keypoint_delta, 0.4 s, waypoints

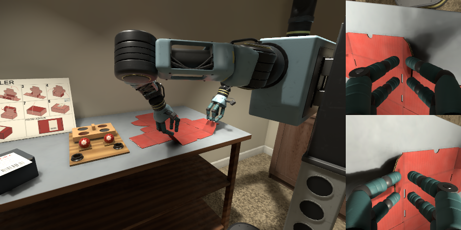R 223 312 927, -37 88 -29, -70 -47 -54, 8, tips 19 -11 130, 19 14 131, -19 14 131, -19 -13 131. L 0 312 751, 37 88 29, -69 47 -55, 8, tips 19 11 130, 19 -13 131, -19 -13 131, -19 13 131. Base. Camera 385, 1 30 95, 100 -2 0

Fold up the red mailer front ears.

R478486483509505507503503501t500497501i500500500m500500500r500502500 L521486517492504493499502499t500503501i500499500m500499500r500497500 B500500500
